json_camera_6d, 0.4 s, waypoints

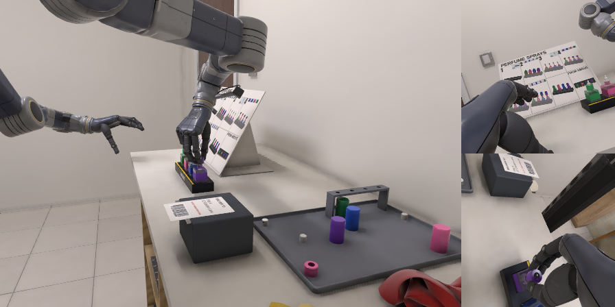R -85 12 873, 6 95 30, -47 29 -84, 14, tips 15 32 124, 24 60 125, 7 61 125, -10 43 56, -22 42 51. L -366 -52 1130, 73 69 1, -68 72 -16, 96, tips 15 12 123, 21 -106 124, 4 -106 125, -13 -107 122, -28 -104 102. Base. Camera 1149, 1 -97 -24
{"right": {"position": [-0.085, 0.012, 0.873], "rotation": [0.881, 0.091, -0.464, -0.469, 0.287, -0.835], "gripper": 0.014, "thumb": [0.015, 0.032, 0.124], "index": [0.024, 0.060, 0.125], "middle": [0.007, 0.061, 0.125], "ring": [-0.010, 0.043, 0.056], "little": [-0.022, 0.042, 0.051]}, "left": {"position": [-0.366, -0.052, 1.130], "rotation": [0.119, -0.113, -0.987, -0.677, 0.717, -0.163], "gripper": 0.096, "thumb": [0.015, 0.012, 0.123], "index": [0.021, -0.106, 0.124], "middle": [0.004, -0.106, 0.125], "ring": [-0.013, -0.107, 0.122], "little": [-0.028, -0.104, 0.102]}, "base": [0.000, 0.000, 0.000]}

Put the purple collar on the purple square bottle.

{"right": {"position": [-0.084, 0.010, 0.871], "rotation": [0.881, 0.091, -0.464, -0.469, 0.288, -0.835], "gripper": 0.000, "thumb": [0.017, 0.048, 0.119], "index": [0.023, 0.051, 0.122], "middle": [0.006, 0.053, 0.122], "ring": [-0.011, 0.043, 0.056], "little": [-0.022, 0.042, 0.051]}, "left": {"position": [-0.365, -0.052, 1.130], "rotation": [0.119, -0.112, -0.987, -0.678, 0.717, -0.163], "gripper": 0.096, "thumb": [0.015, 0.012, 0.123], "index": [0.021, -0.106, 0.124], "middle": [0.004, -0.106, 0.125], "ring": [-0.013, -0.107, 0.122], "little": [-0.028, -0.104, 0.102]}, "base": [0.000, 0.000, 0.000]}
